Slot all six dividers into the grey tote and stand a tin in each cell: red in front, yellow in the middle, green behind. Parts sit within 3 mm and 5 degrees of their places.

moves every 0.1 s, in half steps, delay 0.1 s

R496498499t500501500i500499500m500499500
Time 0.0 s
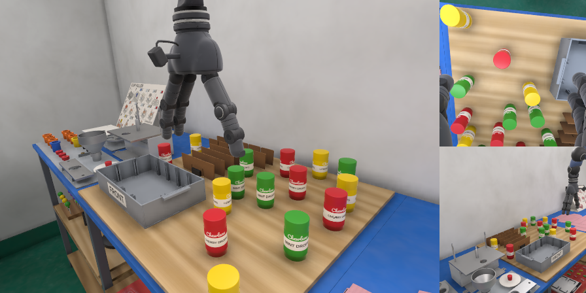C519 R489535367500600500430500571152t500408677i515590678m485590678e494422260

R498500499500490500500t500509500i500491500m500491500
R498506501500474500500t500512500i500488500m500488500
R498510501500464500500t500511499i500489499m500489499
R496510499500460500500t500508499i500490499m500490499
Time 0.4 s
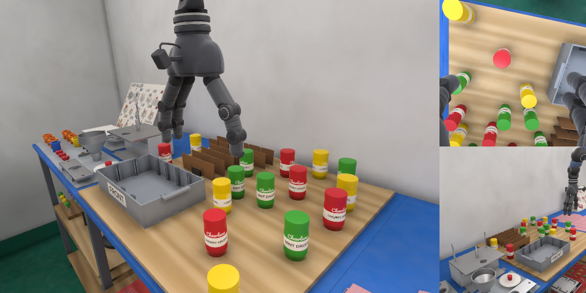C519 R489536367500600500421500562139t500418677i515580679m485580679e494423261

R496506499501472498500t500507500i500489500m500489500
R496502501501488498500t500506500i500488500m500488500e499498502
Rt500506500i500488500m500488500
R498496501t500507500i500488500m500488500
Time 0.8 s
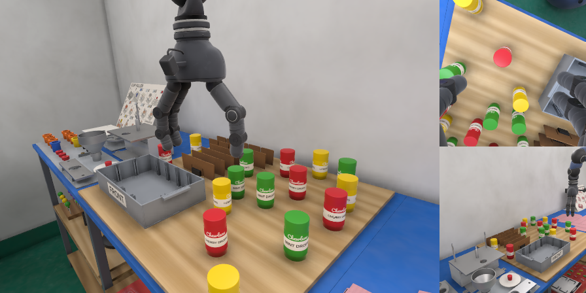C519 R489538367500600500412500547117t500427677i515567678m485567678e494422261

Rt500508500i500488500m500488500
Rt500508500i500488500m500488500
R496496499t500509500i500488500m500488500
R494494498t500509500i500488500m500488500
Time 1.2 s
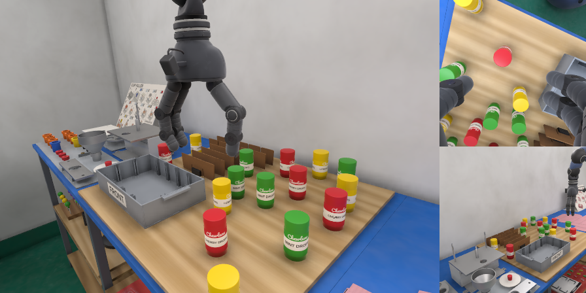C519 R489538367500600500412500548094t500436677i515552678m485552678e494422261

Rt500510500i500488500m500488500
R496496501t500510500i500488500m500488500
Rt500510500i500488500m500488500
Rt500511500i500488500m500488500
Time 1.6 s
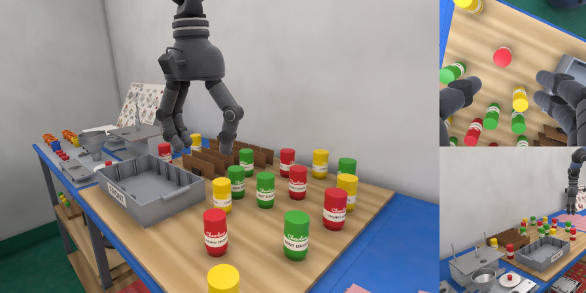C519 R489537367500600500412500548068t500448677i515538678m485538678e493422261

Rt500512500i500488500m500488500
Rt500512500i500488500m500488500
Rt500512500i500488500m500488500
Rt500512500i500495500m500495500
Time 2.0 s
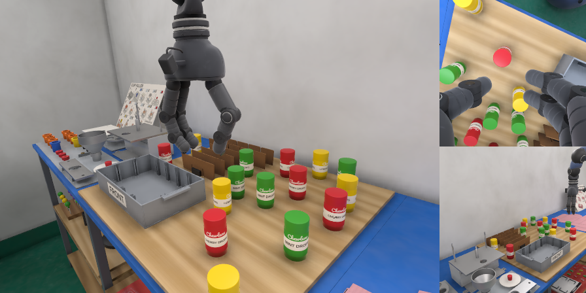C519 R489537367500600500412500548040t500462677i515524678m485524678e493422261

Rt500512500i500495500m500495500 B502501499
Rt500512500 B509504494
Rt500502499i500497499m500497499 B519509486
Rt500507497i500492497m500492497 B528514480
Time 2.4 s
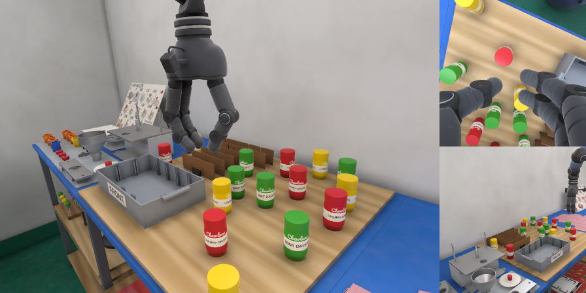C519 R490537367500600500413500549019t500476677i515518678m485518678e494422262

Rt500502500i500499500m500499500 B536518474
Rt500508498i500496499m500496499 B542521470
Rt500512497i500493498m500493498 B546522468
Rt500500501i500503501m500503501 B547522467
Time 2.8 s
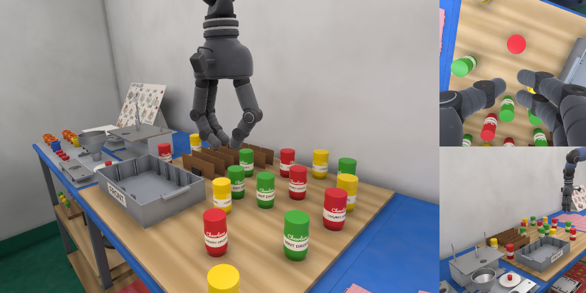C519 R503537370500600500417500556010t500481675i515514677m485514677e497422265

Rt500499501i500501501m500501501 B545522469
Rt500495503i500506502m500506502 B541520471
B533516477
B525513482
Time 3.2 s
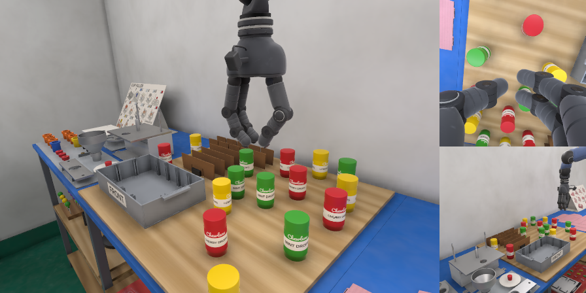C519 R517538372500600500422500563011t500482676i515515678m485515678e501422267

B515508489
hold
hold
hold
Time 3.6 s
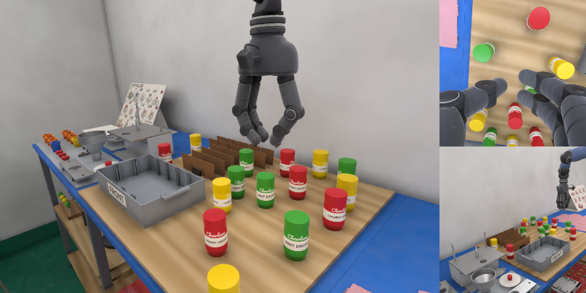C519 R521537372500600500424500565013t500481677i515517678m485517678e503422267

hold
hold
hold
hold
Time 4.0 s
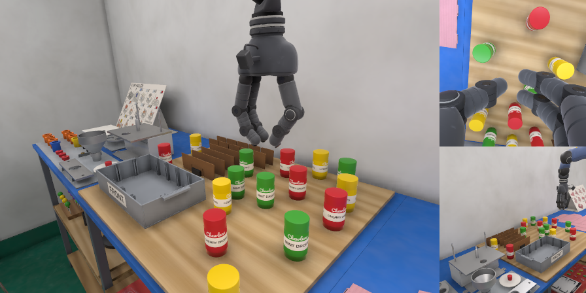C519 R521537373500600500424500565013t500481677i515517678m485517678e503422268

hold
R494494519500496500500
R493494544500492500500
R490502574500480500500
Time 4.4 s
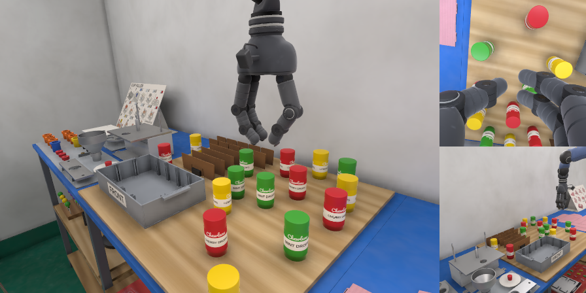C519 R520537375500600500423500564013t500481677i515517678m485517678e503422269

R488514595499468502500e510498593
R487522600499464502500e509500603
R486522602502462501500e507506602
R487524600502462501500e504510599
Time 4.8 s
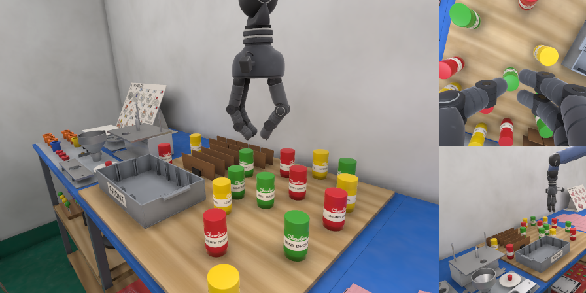C519 R518541395499600499410499544013t500481677i515517678m485517678e505420289

R487526598502464501500e501514601
R487526600502464501500e499518602
R489526601502462501500e495520601
R487528600502462501500e490520602
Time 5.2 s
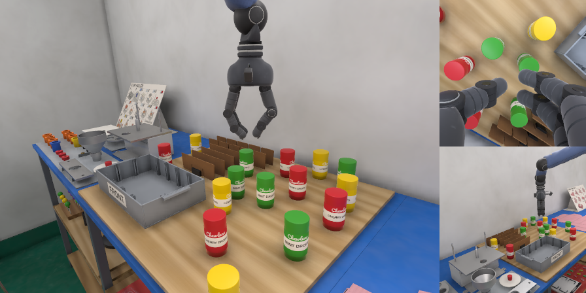C519 R516547417497600499402498517013t500481677i515517678m485517678e504422312

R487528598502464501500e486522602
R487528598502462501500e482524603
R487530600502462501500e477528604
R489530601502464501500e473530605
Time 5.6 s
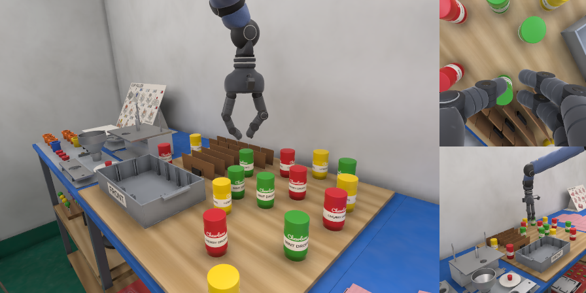C519 R514554439496600498401496488013t500481677i515517678m485517678e501426336

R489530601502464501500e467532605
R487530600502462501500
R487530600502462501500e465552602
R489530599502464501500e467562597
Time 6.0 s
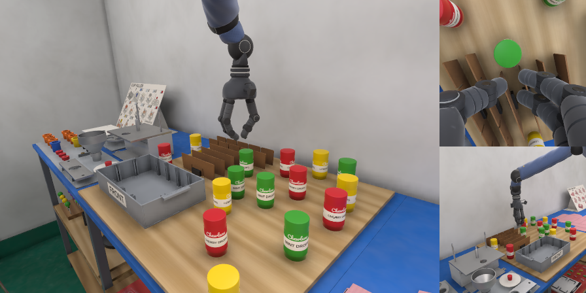C519 R511561461495600496408494461013t500481677i515517678m485517678e493432359

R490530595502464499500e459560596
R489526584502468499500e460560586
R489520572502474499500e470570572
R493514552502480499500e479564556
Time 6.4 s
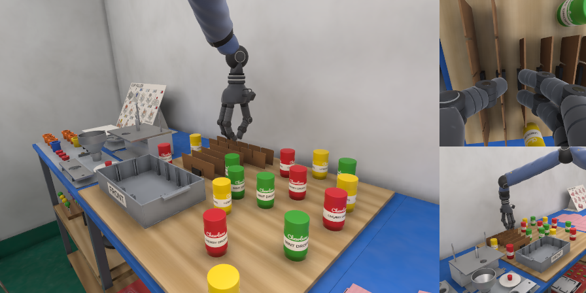C519 R510568481495600496421493439013t500481677i515517678m485517678e484444380

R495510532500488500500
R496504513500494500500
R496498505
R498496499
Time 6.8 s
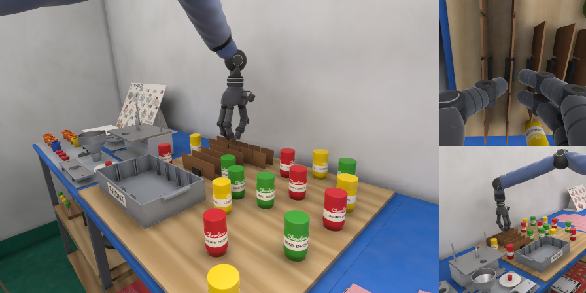C519 R509570488494600495427493432013t500481677i515517678m485517678e480452388

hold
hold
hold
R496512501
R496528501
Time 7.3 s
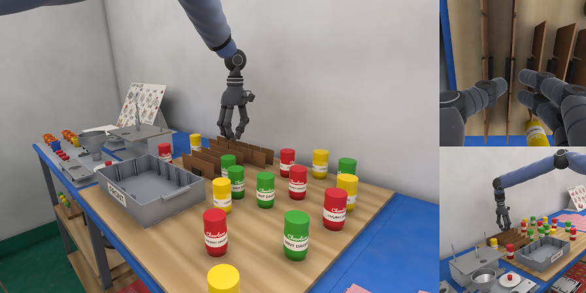C519 R509570488495600496427493433013t500481677i515517678m485517678e480452388

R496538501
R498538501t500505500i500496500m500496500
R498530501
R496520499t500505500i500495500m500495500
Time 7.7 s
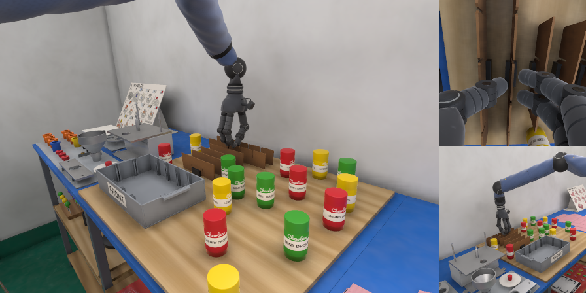C519 R509578488495600495426493433012t500482677i515516678m485516678e481457389

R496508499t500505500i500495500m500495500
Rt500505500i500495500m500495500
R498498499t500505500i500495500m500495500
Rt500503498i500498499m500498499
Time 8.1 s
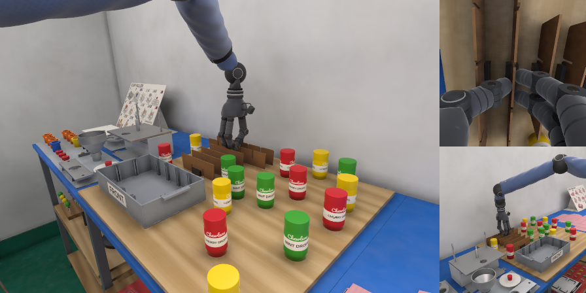C519 R509581488495600496426493433001t500488677i515511678m485511678e481458389

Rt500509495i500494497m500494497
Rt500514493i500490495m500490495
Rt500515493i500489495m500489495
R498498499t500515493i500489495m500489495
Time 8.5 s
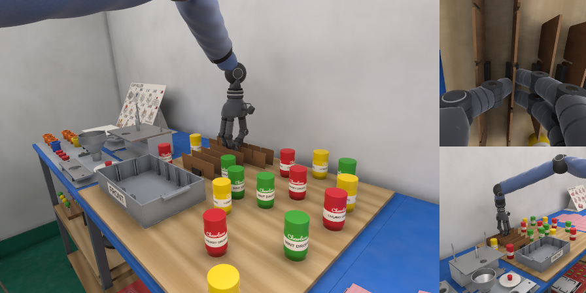C519 R509581488495600496426493433000t500490676i515510678m485510678e481458389

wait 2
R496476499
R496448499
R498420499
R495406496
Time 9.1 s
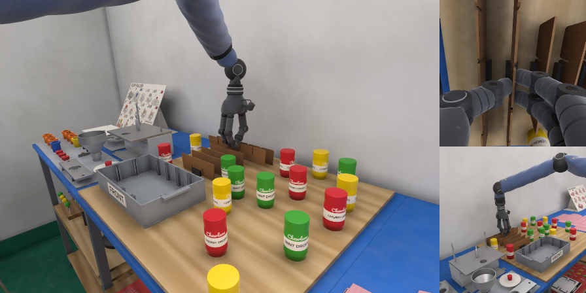C519 R509576488495600496426493433000t500490676i515510678m485510678e481455388

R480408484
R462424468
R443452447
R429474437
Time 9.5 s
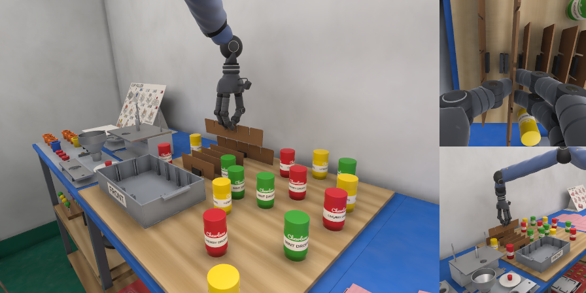C519 R505558484495600496426494433000t500490676i515510678m485510678e481442382

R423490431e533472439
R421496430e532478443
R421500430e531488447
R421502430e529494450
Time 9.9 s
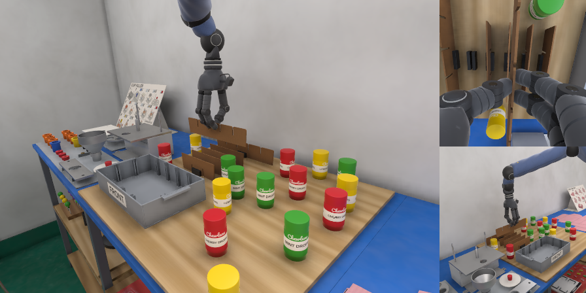C519 R489554470496600496426495433000t500490676i515510678m485510678e489434367

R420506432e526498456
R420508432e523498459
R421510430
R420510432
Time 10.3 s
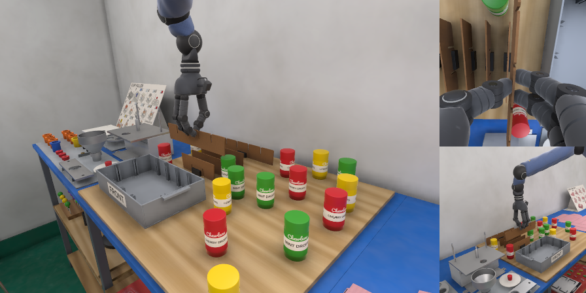C519 R473555454496600496426495433000t500490676i515510678m485510678e495431355

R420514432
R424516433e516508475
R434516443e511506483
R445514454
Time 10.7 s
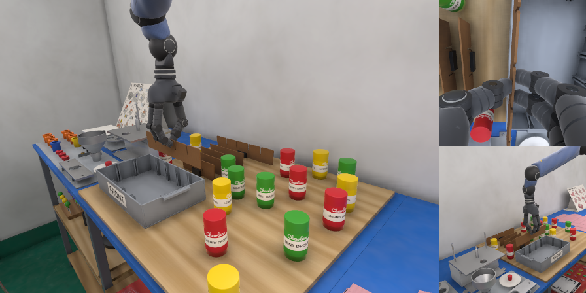C519 R456558439496600496426494433000t500490676i515510678m485510678e498431348

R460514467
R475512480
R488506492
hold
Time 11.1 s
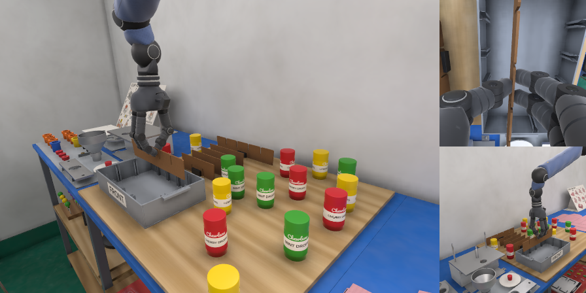C519 R448561432495600496426494433000t500490676i515510678m485510678e500433347

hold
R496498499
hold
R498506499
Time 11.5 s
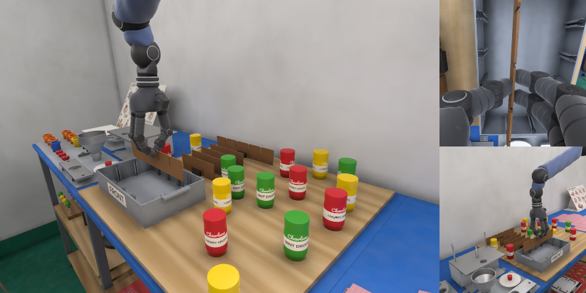C519 R447562431495600496426493433000t500490676i515510678m485510678e500433347

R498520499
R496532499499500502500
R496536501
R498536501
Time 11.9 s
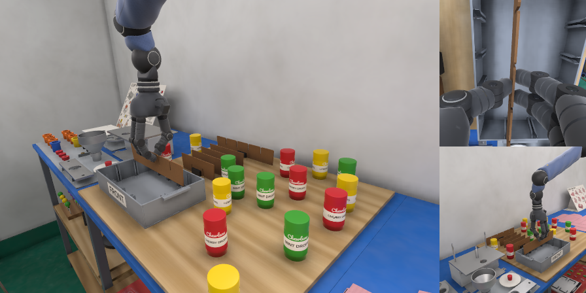C519 R447566431494600495426493433000t500490676i515510678m485510678e501436347

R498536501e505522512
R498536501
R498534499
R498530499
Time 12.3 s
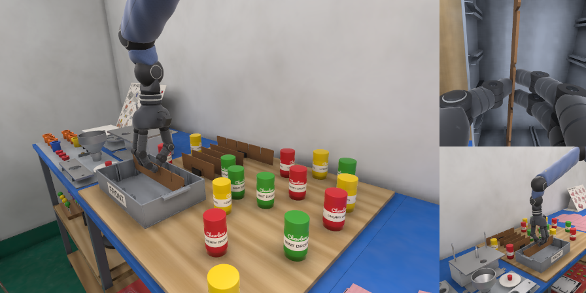C519 R447574431494600495427492433000t500490676i515510678m485510678e502441350

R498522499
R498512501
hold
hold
